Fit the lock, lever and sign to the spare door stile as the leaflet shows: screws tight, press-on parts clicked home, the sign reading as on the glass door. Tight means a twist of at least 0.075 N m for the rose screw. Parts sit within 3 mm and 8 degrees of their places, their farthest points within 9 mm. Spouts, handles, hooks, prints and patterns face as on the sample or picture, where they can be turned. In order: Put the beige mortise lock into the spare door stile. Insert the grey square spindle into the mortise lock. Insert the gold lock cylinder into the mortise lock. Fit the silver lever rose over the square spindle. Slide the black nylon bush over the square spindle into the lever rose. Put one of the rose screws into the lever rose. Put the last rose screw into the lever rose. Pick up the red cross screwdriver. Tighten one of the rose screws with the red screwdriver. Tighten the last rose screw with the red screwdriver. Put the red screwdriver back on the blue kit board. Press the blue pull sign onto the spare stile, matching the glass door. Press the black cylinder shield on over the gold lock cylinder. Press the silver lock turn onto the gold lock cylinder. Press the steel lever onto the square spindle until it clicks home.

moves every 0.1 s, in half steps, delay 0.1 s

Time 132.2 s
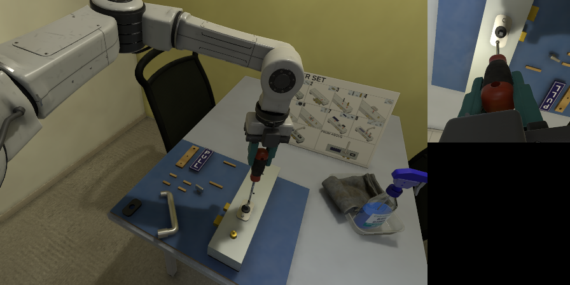C540 R537604353500600500402500521032e459534376

R504508498500624500500e504512500
R502508498500624500500e504512500
R502508496500624500500e498514502
R500510496500616500500e498512502
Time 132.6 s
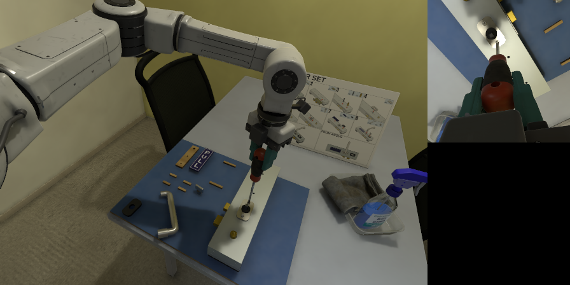C540 R538604352500600500456500590032e459536376

R500508498500574500500
hold
R500508500500506500500
hold
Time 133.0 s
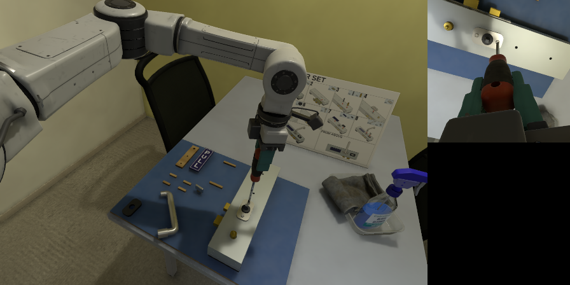C540 R538604352500600500497500600032e459536376

R500508500500502500500
R498500500
R498492500500494500500
R498490502500452500500e496492500
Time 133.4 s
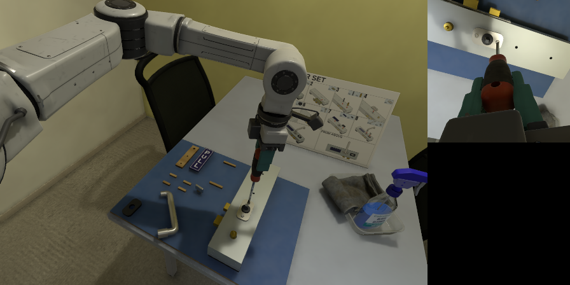C540 R538603351500600500496500600032e459536376

R500492504500406500500e500486498
R498496504500384500500e496490500
R496498504500378500500e496490500
R496498502500378500500
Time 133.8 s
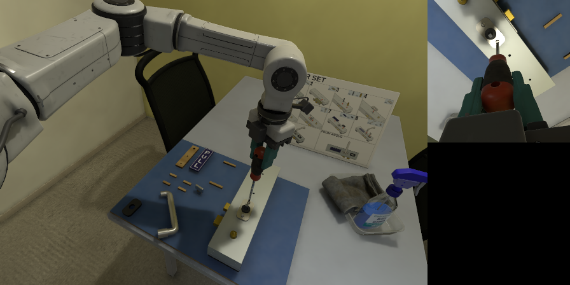C540 R537602352500600500427500568032e459534376

R496500502500378500500e494490500
R496498500500378500500
R494498498500378500500e498484498
R494498498500380500500
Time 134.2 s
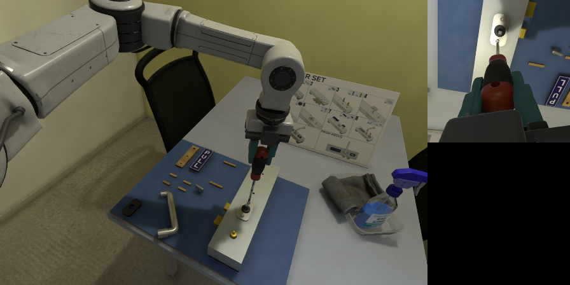C540 R537603353500600500401500485032e458532375

R496498498500380500500e500484498
R498498496498378500500
R498500494498378500500e500484498
R498500494500378500500
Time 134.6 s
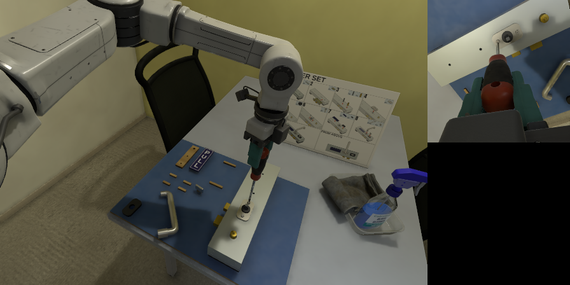C540 R536603352500600499450500414032e458529375

R500498494500378500500e504480496
R500498494500378500500
R500498496500378500500e502482496
R502498496500380500500e506480494
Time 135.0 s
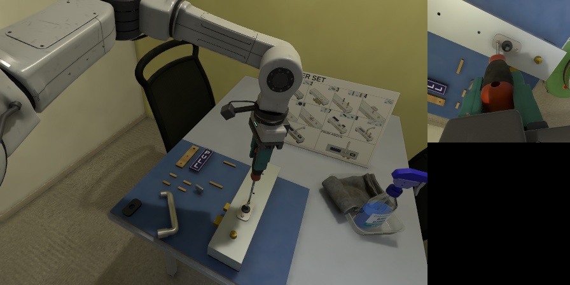C540 R536603351500600500536500407032e459525374

R504498496500380500500
R504498498500378500500e508480493
R504498498500378500500
R506498498500378500500e509476491
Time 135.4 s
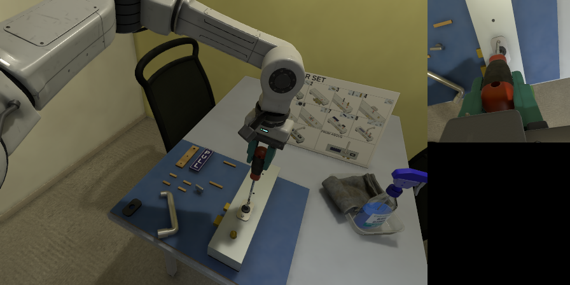C540 R536603350500600500595500470032e460521373

R506500500500386498500
R504508500500428498500
R498516500500482500500
R498512500500544500500e502510502
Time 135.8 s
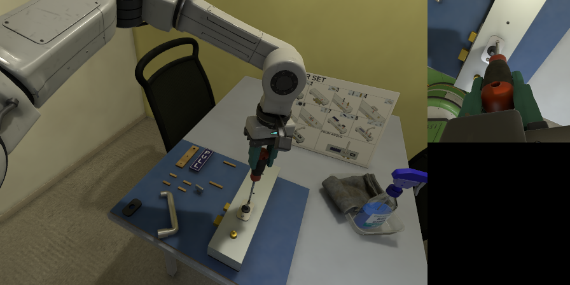C540 R537604350500600500598500522032e462520372

R496508500500592500500e494518506
R494510502500614500500e493526509
R494510502500620500500e491524509
R494510502500620500500e492520507
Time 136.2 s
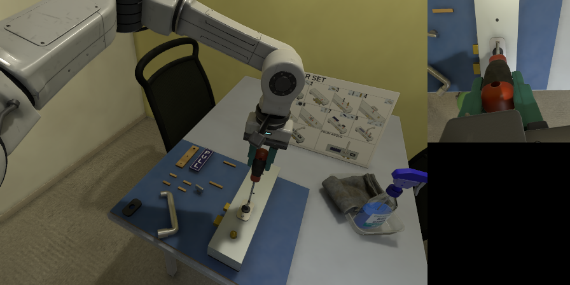C540 R536604350500600500587500450032e460523373

R496510504500620500500e492522507
R496510504500620500500e494524506
R496510504500620500500e494524506
R498510504500620500500e494524506
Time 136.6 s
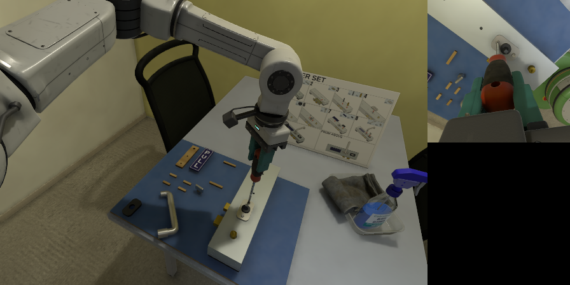C540 R536604351500600500507500400032e459526374

R498510506500622500500e492524507
R500508506500620500500e496520504
R500508504500620500500e494518504
R502508504500622500500e502518502
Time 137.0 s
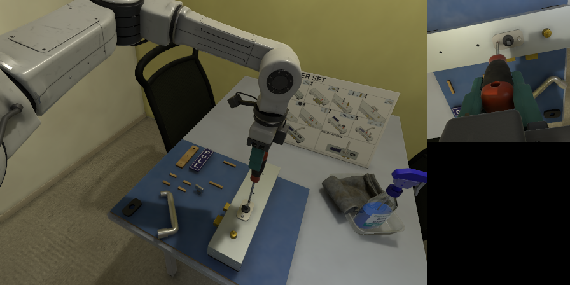C540 R536604352500600500437500423032e458530375

R502508504500622500500e502518502
R502508502500622498500e500518502
R504508500500624498500e500518502
R504508500500624500500e502518502
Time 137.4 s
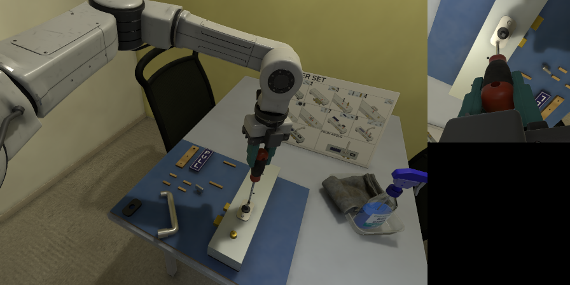C540 R537604353500600500400500498032e458532375

R504508498500624500500e502518502
R504508498500626498500e500518502
R504508496500620500500e504512500
R502508498500580500500
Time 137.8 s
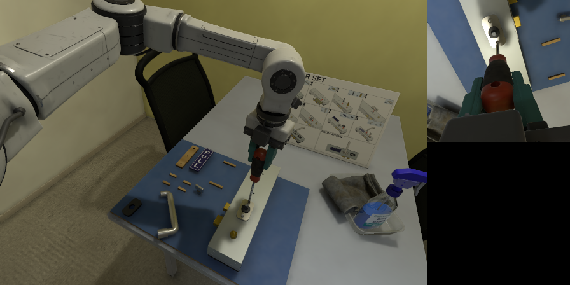C540 R538604352500600500431500573032e459534375

hold
hold
hold
R498506498500500500500
R496500500502488498500
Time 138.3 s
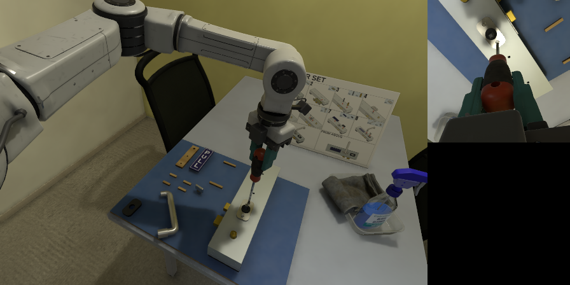C540 R538604352500600500439500580032e459535375

R490484503502480498500
R480470507502472498500
R453482517506442498500e454472507
R426508525508410495500e429474511
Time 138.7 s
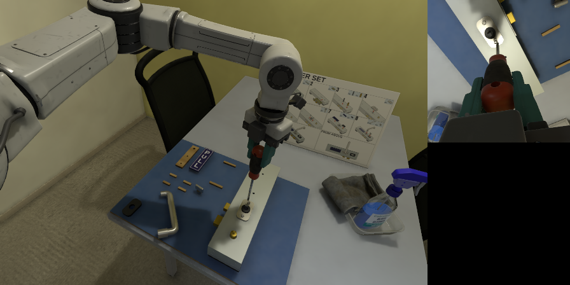C540 R535601353501600501426500567032e453532376

R410522532512392495500e420480510
R408524532512386497500e428482505
R408524532512386501500e444480500
R408524532512386505500e452484499
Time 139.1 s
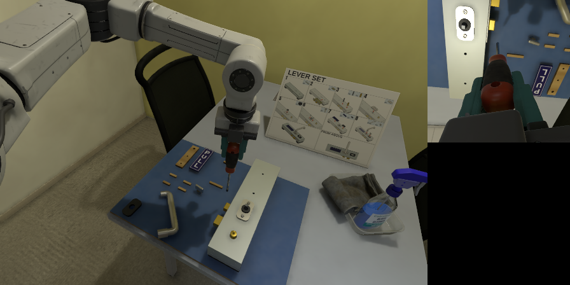C540 R513606361498599512401500483032e438527378

R408524532513386507500e456494499
R408522532513386507500e456500499
R408524532509386511500e456502499
R408524532507386512500e454508497
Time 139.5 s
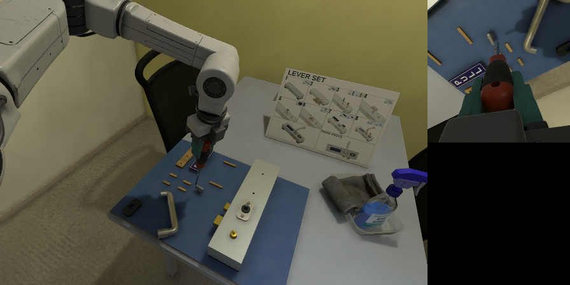C540 R496611368484598513438500421032e428527378

R408524532505386514500e446512496
R408524532501386514500e439518494
R408524532497386514500e429522491
R408524532495388512500e421528485
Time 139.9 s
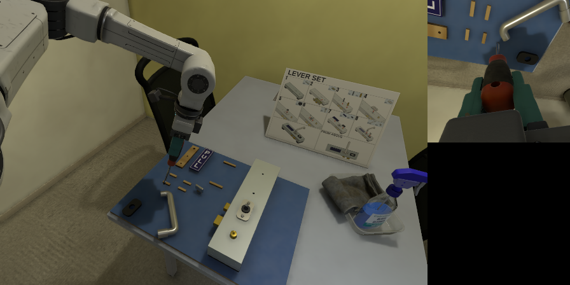C540 R476616375470595494518499402032e415531376

R410524530495390512500e414532480
R416524530493398511500e422530477
R441528522494426506500e445528482
R467530512496458504500e471524490
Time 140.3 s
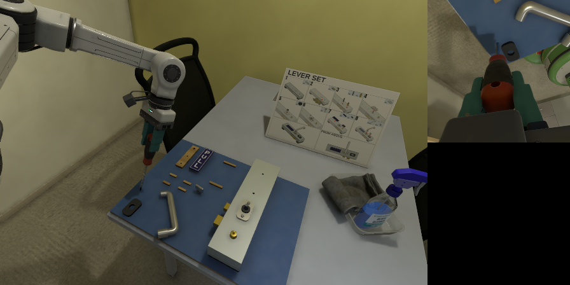C540 R457623382479592466585500447032e399537372

R488518505498482502500
hold
R500498500
hold
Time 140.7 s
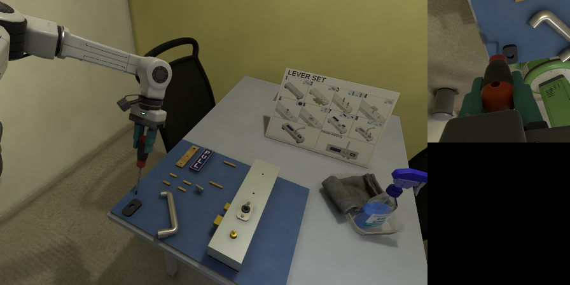C540 R455625382481591464589500454032e397539372

R502500502502500500507
R509510517506500498500
R518524535510500493500
R530544554521500488500
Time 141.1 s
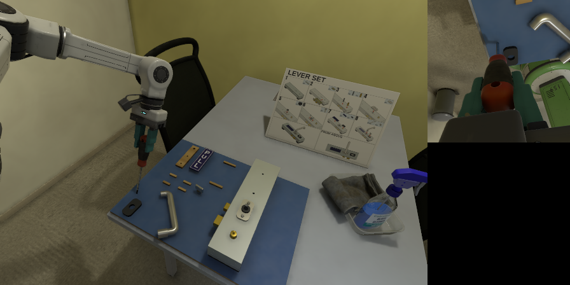C540 R457627386481592464589500454033e400541373

R534560562529500484507
R532570558527500486500e514534505
R528574556525500486500e512536503
R525578548525500486500e510542501
